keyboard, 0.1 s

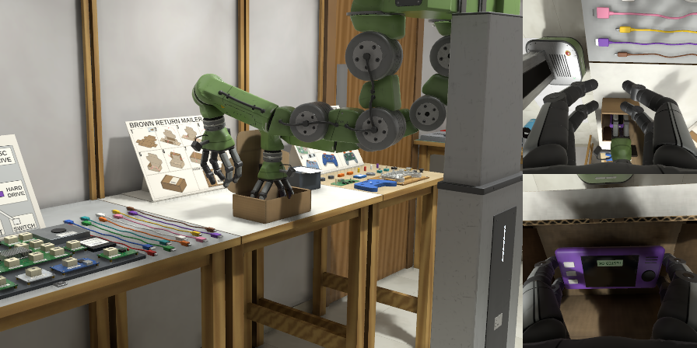R 36 478 2004, 0 100 0, -68 0 -73, 126, tips 18 -78 144, 18 79 143, -18 79 143, -18 -78 143. L -104 345 1785, 14 98 15, -74 0 67, 34, tips 18 25 146, 18 -25 147, -18 -25 147, -18 25 146. Base. Camera 500, 0 18 98, 100 0 0

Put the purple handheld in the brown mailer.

R> f1 L> x1
